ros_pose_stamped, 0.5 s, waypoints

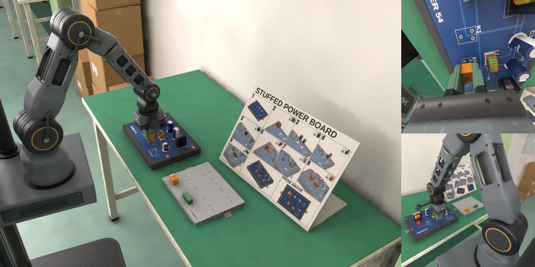R 419 99 866, 1 0 -100, 99 13 1, 19. Base. Camera 132 -1048 1703, 32 75 -58, 92 -38 1
pose: {position: {x: 0.4194, y: 0.0994, z: 0.8660}, orientation: {x: 0.658, y: 0.753, z: 0.003, w: 0.004}}
gripper: {position: 0.0190}
base: {forward: 0.0000, left: 0.0000, turn_left: 0.000}

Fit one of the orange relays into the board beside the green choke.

pose: {position: {x: 0.4199, y: 0.0983, z: 0.8610}, orientation: {x: 0.660, y: 0.751, z: 0.003, w: 0.004}}
gripper: {position: 0.0000}
